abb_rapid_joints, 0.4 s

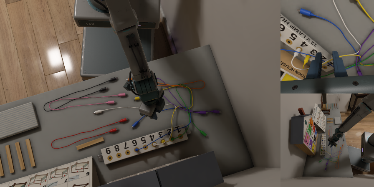R joints -16 30 7 117 6 12 127, 543 213 93, 31 21 -93, -90 38 -21, 20. Torso joints 489. Camera 726 166 1309, -21 -1 -98, -3 100 -1
MoveAbsJ [-16.2,29.9,6.9,116.6,6.0,12.5,126.9], vmax, fine, tool0;
g_MoveTo 20.4;
Set_torso [488.8];

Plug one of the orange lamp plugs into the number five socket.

MoveAbsJ [-40.4,29.8,-6.9,111.8,-18.0,45.2,137.5], vmax, fine, tool0;
